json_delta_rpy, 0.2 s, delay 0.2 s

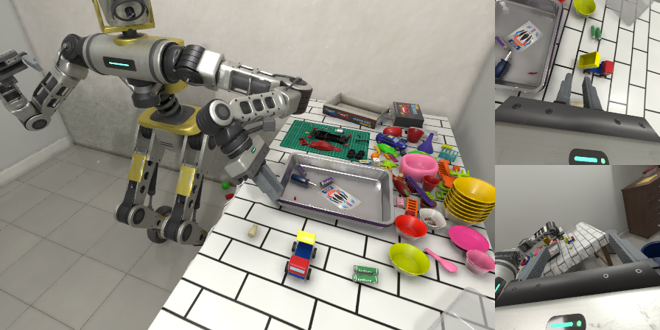R 366 -78 331, 29 95 -7, 92 -30 -24, 110. L 295 553 132, -1 66 -75, 100 2 0, 20. Camera 759 681 552, -75 -31 -59, -38 92 -1

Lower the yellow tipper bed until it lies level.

{"left": {"position": {"x": 10.0, "y": 27.3, "z": -8.6}, "rotation": {"roll": 0.1, "pitch": 0.0, "yaw": -0.4}}}
